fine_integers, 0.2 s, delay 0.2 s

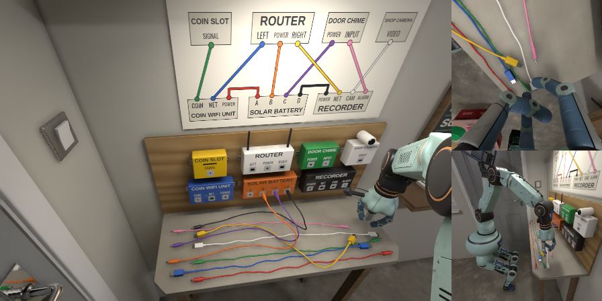R 439 -331 843, 3 -4 -100, 51 -86 5, 28, tips 0 28 102, 16 9 147, -17 10 147. Base. Head -8 34. Camera 69 198 1428, 82 -11 -56, -13 -99 0
43902,-33086,84324,29812,8221,317,2847,0,2846,10245,1637,946,14652,-1677,961,14677,0,0,0,-1317,5947

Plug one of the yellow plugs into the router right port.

41870,-29535,83059,29705,8598,333,2809,0,2836,10251,1632,932,14655,-1708,915,14690,25,-4,0,-1308,5968
